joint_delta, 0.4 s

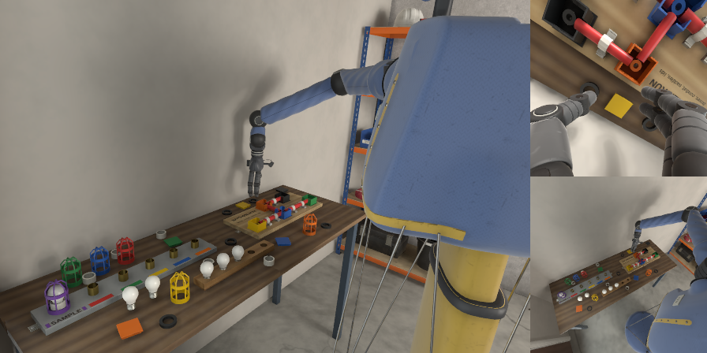R joints 82 72 -109 89 -63 -3 14, 649 -673 101, 0 0 -100, -7 100 0, 74, tips 0 -49 177, 15 47 178, -15 48 178. Torso joints 914. Base. Camera 239 964 744, 21 -92 -32, -97 -23 5

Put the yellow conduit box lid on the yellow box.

R470445514432519509766501t500500500i500501500m500500500 T498 B500500500
